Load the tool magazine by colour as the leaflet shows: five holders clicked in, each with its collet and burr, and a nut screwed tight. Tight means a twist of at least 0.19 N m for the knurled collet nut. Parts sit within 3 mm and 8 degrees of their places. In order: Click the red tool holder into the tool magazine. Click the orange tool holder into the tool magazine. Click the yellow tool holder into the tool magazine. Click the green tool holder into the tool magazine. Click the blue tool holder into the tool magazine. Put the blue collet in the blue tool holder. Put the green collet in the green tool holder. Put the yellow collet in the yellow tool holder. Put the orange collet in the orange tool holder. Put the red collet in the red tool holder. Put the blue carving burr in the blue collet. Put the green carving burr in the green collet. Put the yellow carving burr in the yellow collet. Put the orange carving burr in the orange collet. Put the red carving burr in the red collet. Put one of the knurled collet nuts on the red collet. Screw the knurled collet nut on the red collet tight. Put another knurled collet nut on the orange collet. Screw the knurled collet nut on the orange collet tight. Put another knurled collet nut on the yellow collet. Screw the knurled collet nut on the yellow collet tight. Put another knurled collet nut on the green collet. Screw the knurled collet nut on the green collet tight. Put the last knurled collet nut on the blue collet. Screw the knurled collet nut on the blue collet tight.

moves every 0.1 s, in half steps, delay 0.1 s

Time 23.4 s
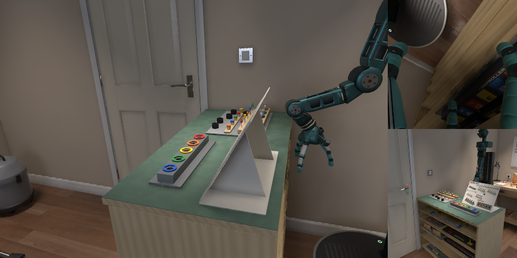C519 R612632505500600500404500527148t500416653i573542653m427542653e655547500

hold
R508500502500510500500t500506500i495497500m505497500
R520500500500526500500t500512500i490494500m510494500
R529502500500536500500t500511500i490494500m510494500
R530500501500538500500t500509500i491495500m509495500
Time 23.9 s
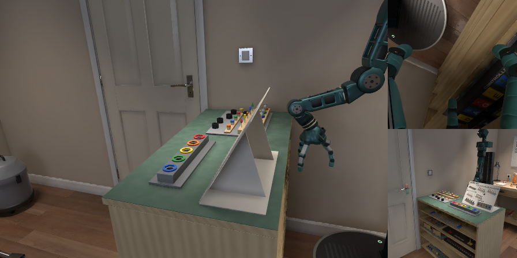C519 R615632505500600500408500539133t500425653i565537653m435537653e657548500

R531500504500538500500t500506500i491495500m509495500
R530500503500538500500t500505500i491495500m509495500
R527500504500538500500t500505500i491495500m509495500
R527498504500538500500t500507500i491495500m509495500
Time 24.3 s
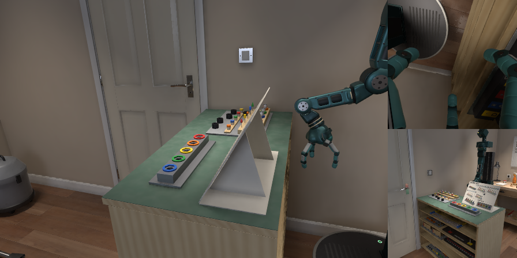C519 R621632505500600500422500563111t500433653i554531653m446531653e665549499

R528496506500538500500t500508500i490494500m510494500
R527494508500538500500t500508500i490494500m510494500
R525492512500538500500t500508500i490494500m510494500
R524490511500536500500t500508500i496498500m504498500
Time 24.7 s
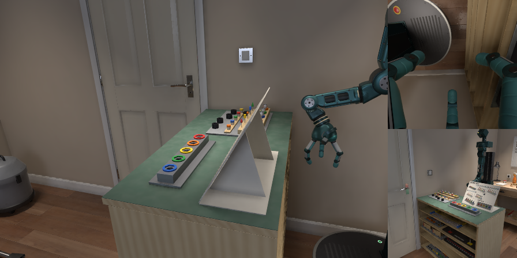C519 R627631507500600500443500582087t500443653i543525653m457525653e672549497

R523490513500536500500t500508500i496498500m504498500
R521488516500538500500t500510500
R520486518500538500500t500503499i492496498m508496498
R517482519502536501500t500512497i482489495m518489495
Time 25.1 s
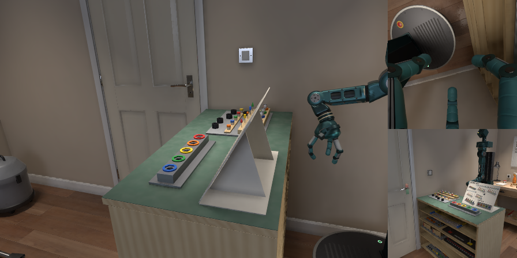C519 R631628510500600500468500595072t500454653i538522653m462522653e678549494

R517482521502536501500t500503499i498499499m502499499
R516480523500538500500t500500501i507504502m493504502
R514478527500538500500
R511476527500536500500m494503501
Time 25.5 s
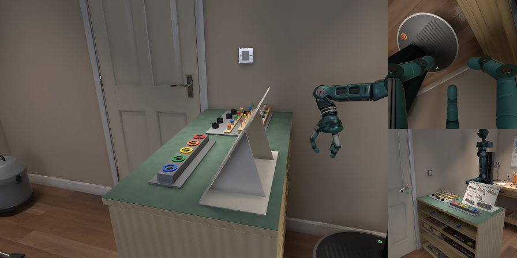C519 R635624515500600500495500600065t500457652i534520652m466520652e681549490

R513476528501536498500i502501500
R513474528501538498500
R513472528500538500500
R512472530500536500500
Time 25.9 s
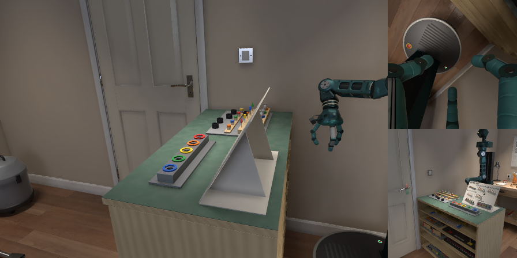C519 R638619521500600500523500597070t500456653i538522653m462522653e682549487

R511472532500536500500
R510470531503538499500
R511470532501538498500
R512470530500538500500
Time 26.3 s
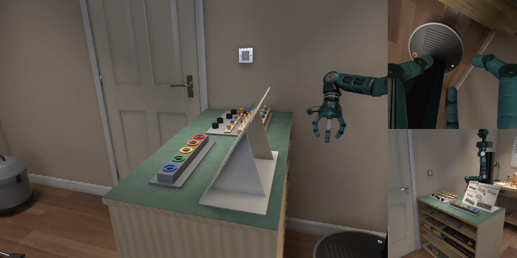C519 R640612527500600500548500588070t500456653i538522653m462522653e680549485

R511470532500538500500
R512470530501538498500
R511468532501538498500
R512468530502538501500
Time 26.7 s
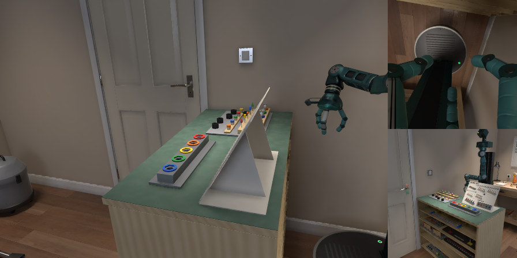C519 R643606534500600499571500571070t500456653i538522653m462522653e679549485

R512470530502538501500
R512470530500538500500
R512468530500538500500
R512468530500538500500
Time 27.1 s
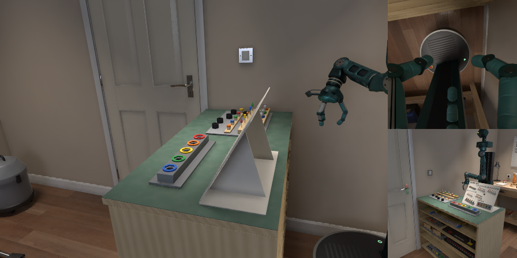C519 R646599540500600500588501548070t500456653i538522653m462522653e677549485

R511470529501538498500
R511470529501538498500
R511468527500538500500
R511468527500538500500
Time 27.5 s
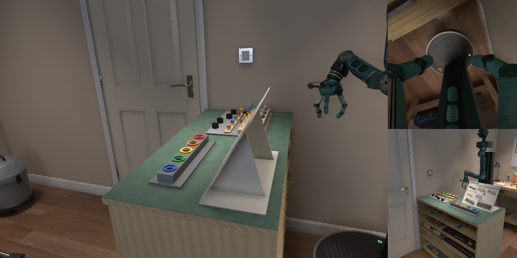C519 R648592547500600500598500522070t500456653i538522653m462522653e676549487

R509470528500538500500
R509470528501538498500
R509468528501536498500
R507468528500538500500
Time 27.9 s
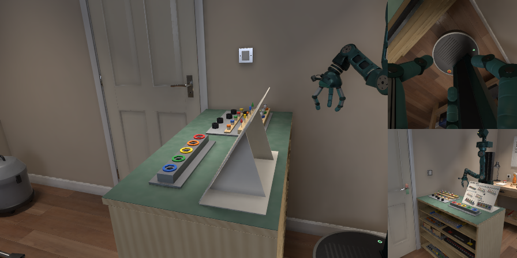C519 R650586553500600500600500494070t500456653i538522653m462522653e675549489

R507470528500538500500
R507470528502538501500
R507468528500538500500
R505468527501538498500
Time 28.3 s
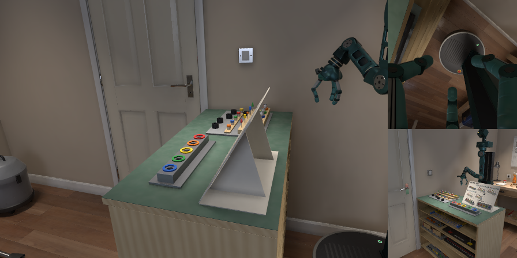C519 R652579558499600500594500466070t500456653i538522653m462522653e674549493

R504476520501528498500
hold
hold
R500500500
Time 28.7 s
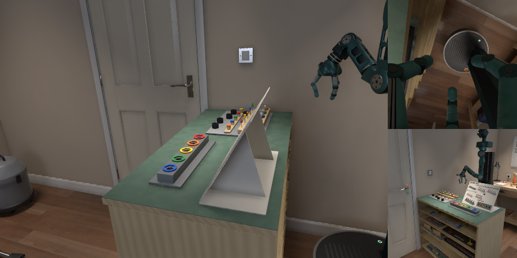C519 R652575562500600500587500451070t500456653i538522653m462522653e674549496

hold
R501492507500510500500
R503480517500526500500
R505470527500536500500
R505468527500538500500
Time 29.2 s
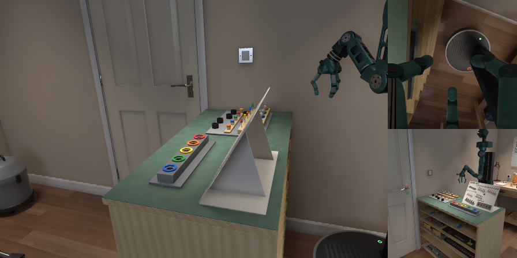C519 R653572564500600500581500441070t500456653i538522653m462522653e674549497

R505468527500538500500
R505470527500538500500
R505470527500536500500
R504470524500536500500
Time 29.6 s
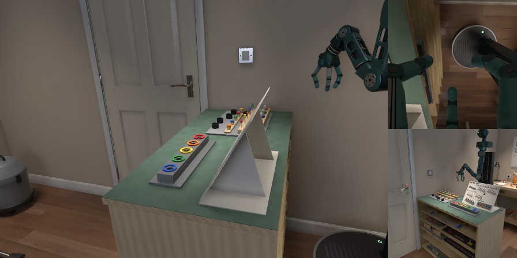C519 R654566570500600500561500421070t500456653i538522653m462522653e673549504

R503478517500526500500
R502490510501512498500
R501496503
hold
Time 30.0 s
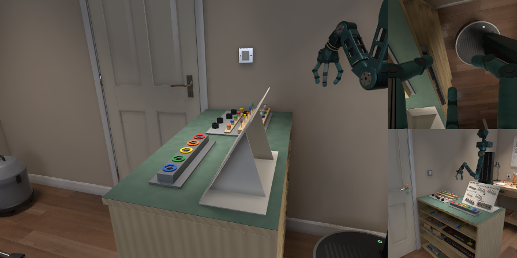C519 R655562573500600500548500413070t500456653i538522653m462522653e672549509

hold
B500500502
B499500507
B499500515
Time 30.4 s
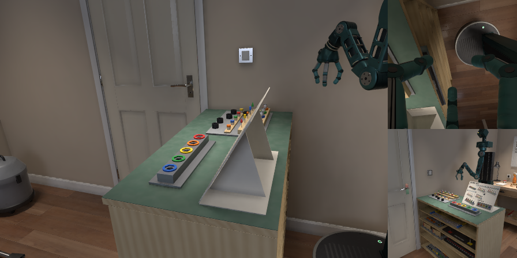C519 R655562573500600500549500413070t500456653i538522653m462522653e672548509

B498500524
R499500497 B498500532
B497500538
B497500545
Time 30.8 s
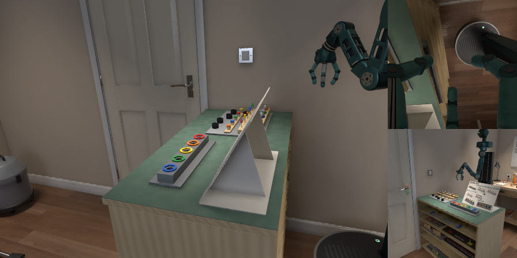C519 R649562569500600500555500417070t500456653i538522653m462522653e671548508

B496500551
B496500558
R500500500 B495500563
B495500568
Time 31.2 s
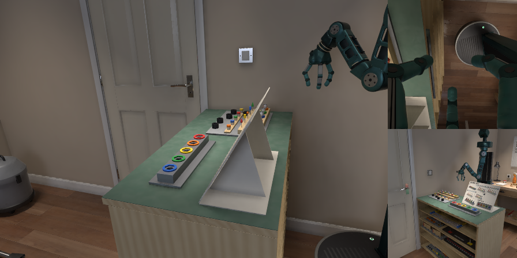C519 R639562561500600500568500426070t500456653i538522653m462522653e671549504

B494500573
B494500577
R498500499 B494500580
B494500582
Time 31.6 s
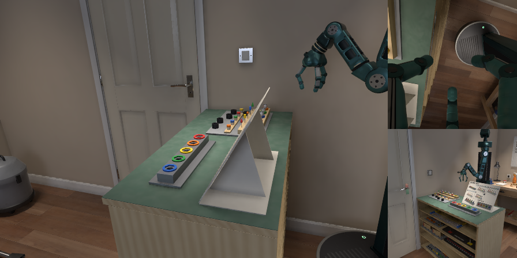C519 R628562547500600500582500443070t500456653i538522653m462522653e671549499

B493499585
B493499586
B494499587
B494499586
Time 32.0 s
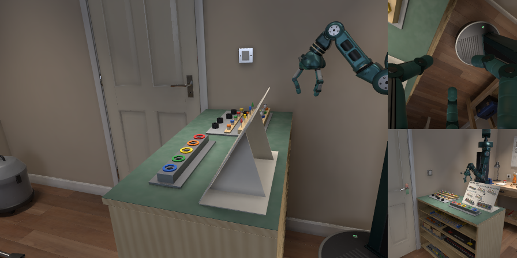C519 R618562529500600500594500465070t500456653i538522653m462522653e672549492

R500500500 B493499585
B493499583
B494499581
B494499578
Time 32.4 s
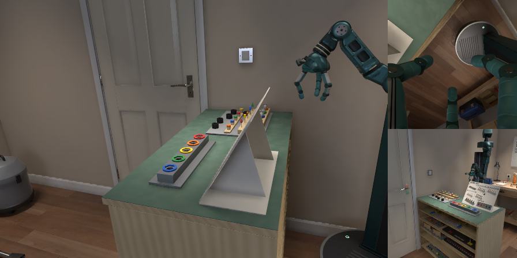C519 R614562509500600500599500489070t500456653i538522653m462522653e675549487

B495499574
B495500569
B495500565
B495500560
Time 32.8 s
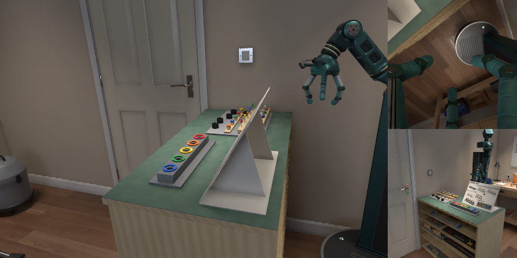C519 R614562491500600500599500511070t500456653i538522653m462522653e679549482

B496500554
R501500503 B497500547
B497500540
B497500533
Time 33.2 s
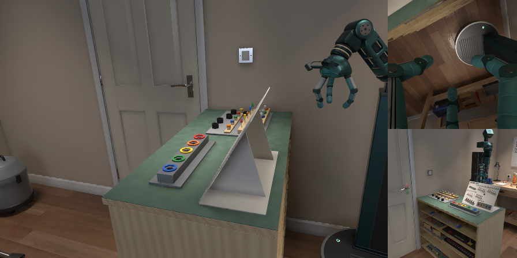C519 R617562479500600500597500526070t500456653i538522653m462522653e682549480

B498500526
B499500518
R499500502 B499500510
B501500504
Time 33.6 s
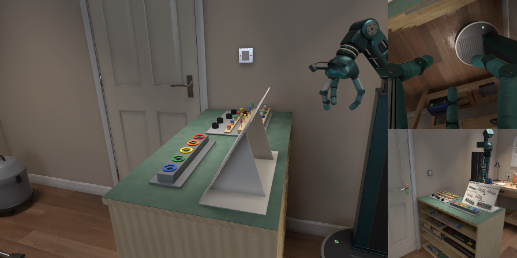C519 R619562473500600500595500532070t500456653i538522653m462522653e684549479

B505500500
B512500499
B519500499
R498500495500500500500 B527500500
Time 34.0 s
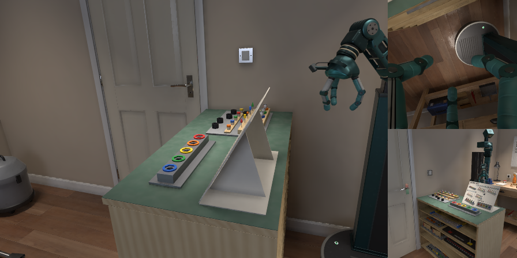C519 R618562471500600500594500533070t500456653i538522653m462522653e683549477

B533500500
B540500501
B545500501
B551500500
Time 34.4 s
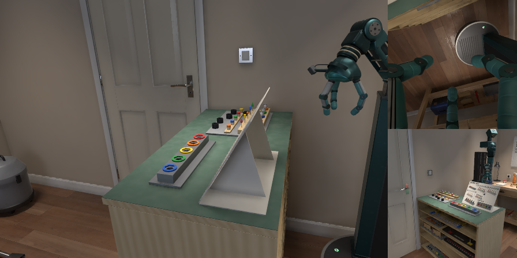C519 R611562457500600500594500533070t500456653i538522653m462522653e678549465

B556500500
B561500500
B565500501
B568500501
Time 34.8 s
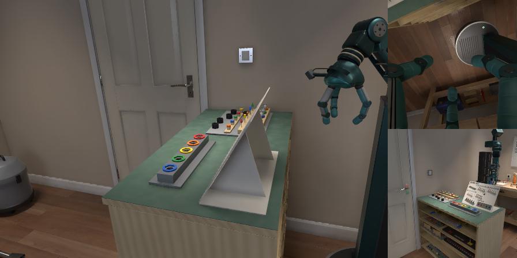C519 R600562435500600500594500533070t500456653i538522653m462522653e667549444

B571500501
B573500500
B574500500
B574500500
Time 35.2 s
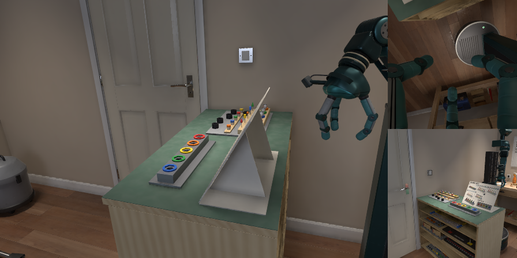C519 R587562408500600500594500533070t500456653i538522653m462522653e654549417

B575500500
B574500500
B572500501
R500500500 B569500501
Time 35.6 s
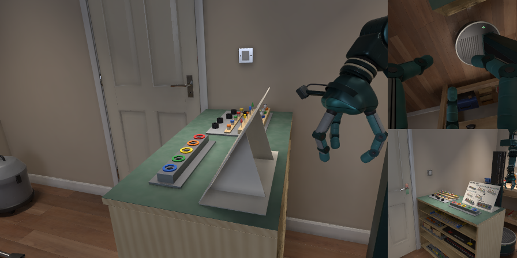C519 R573562379500600500594500533070t500456653i538522653m462522653e641549388

B567500500
B563500500
B559500500
B554500500
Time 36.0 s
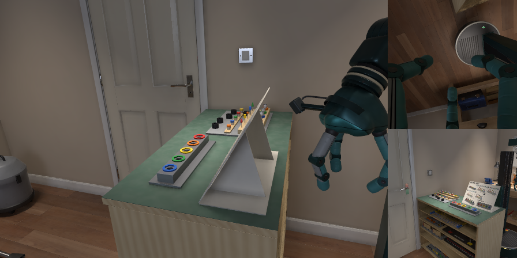C519 R561562354500600500594500533070t500456653i538522653m462522653e628549363

B549500500
B543500501
B537500501
B530500500
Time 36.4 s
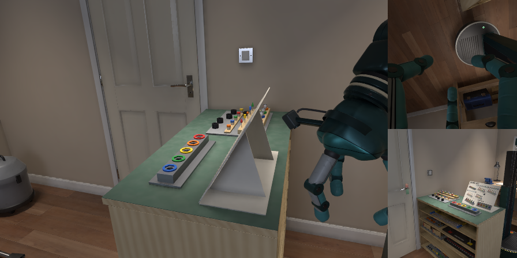C519 R552562335500600500594500533070t500456653i538522653m462522653e619549344

B523500500
B516500500
B509500500
hold
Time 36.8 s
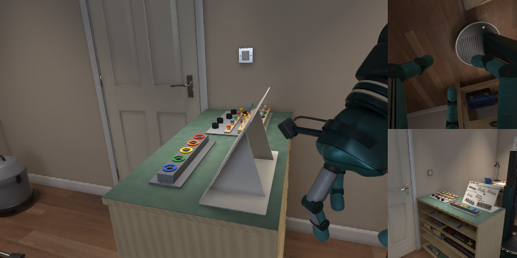C519 R549562327500600500594500533070t500456653i538522653m462522653e615549334

B504500496
B508500492
B514500487
B518500484
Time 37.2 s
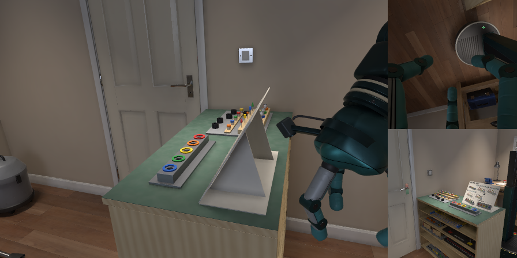C519 R548562327500600500595500532070t500456653i538522653m462522653e613549332

B523499480
B528499475
R499500502 B533499472
B537499469
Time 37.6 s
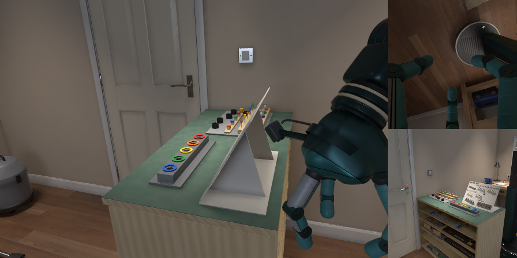C519 R541562323500600500597500526070t500456653i538522653m462522653e608549325

B541499465
B545498461
B550498457
B553498455
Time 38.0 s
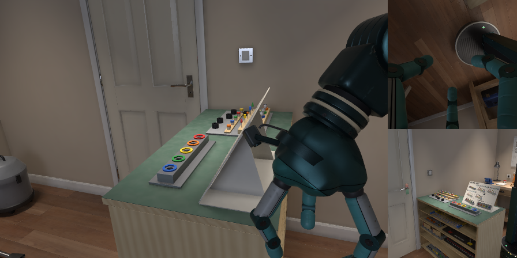C519 R530562318500600500599500515070t500456653i538522653m462522653e597549313

B557497452
B560497448
B563497447
B565497445
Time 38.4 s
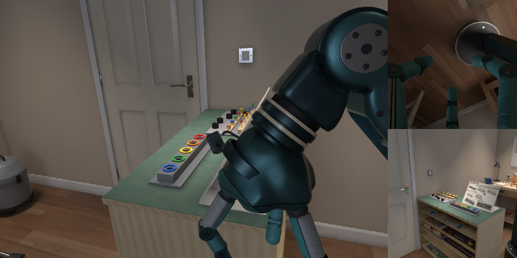C519 R514562313500600500600500500070t500456653i538522653m462522653e580548299

B568496441
B570496439
B572496439
B574495437
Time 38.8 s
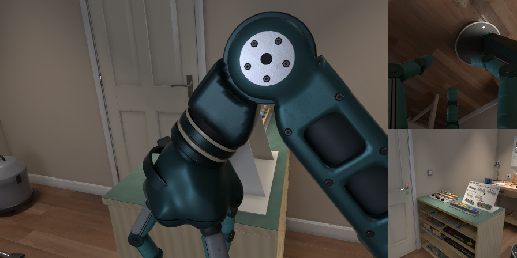C519 R494562309500600500599500483070t500456653i538522653m462522653e557548284

B575495435
B575495436
B576495436
R501500503 B577495435
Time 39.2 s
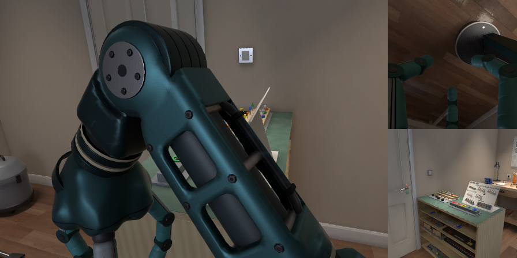C519 R472562310500600500593500464070t500456653i538522653m462522653e530549273

B577495435
B577495435
B576495435
B575495436
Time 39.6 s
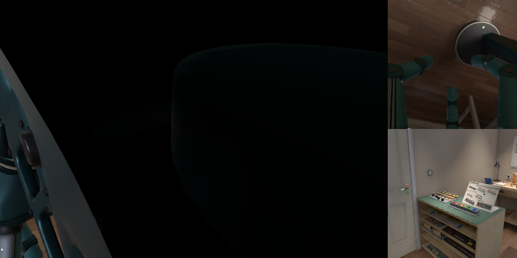C519 R450562315500600500584500447070t500456653i538522653m462522653e499549268

B574495438
B572495439
B570496441
B568496443
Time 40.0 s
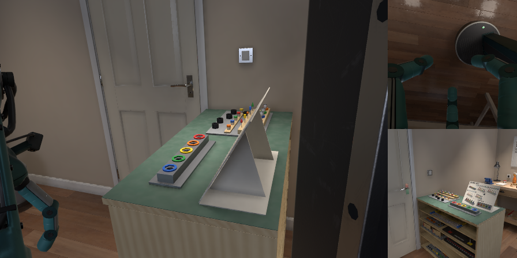C519 R431562324500600500573500431070t500456653i538522653m462522653e470549268

B566496445
B563496446
B560496450
B557497453
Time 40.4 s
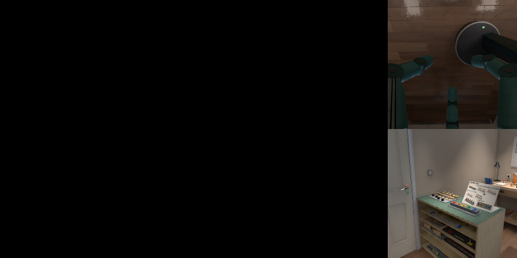C519 R415562335500600500560500420070t500456653i538522653m462522653e443549273

B553497458
B550498460
B546498464
B542498467
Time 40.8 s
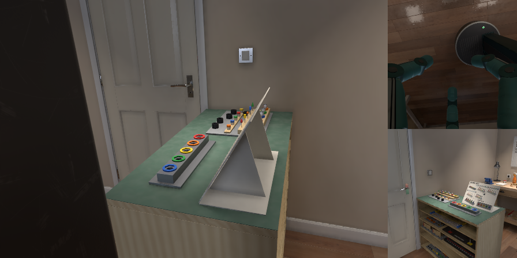C519 R404562345500600500549500413070t500456653i538522653m462522653e423549281

B538499471
B533499476
B528499479
B524499482
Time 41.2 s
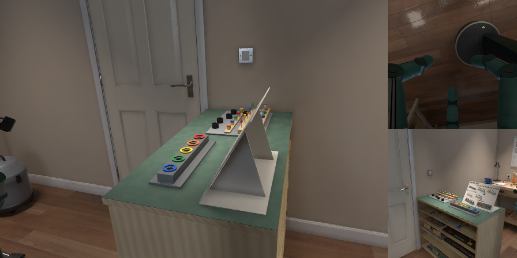C519 R397562354500600500540500408070t500456653i538522653m462522653e409549288

R501500498 B520499487
B515500491
B510500494
B505500496
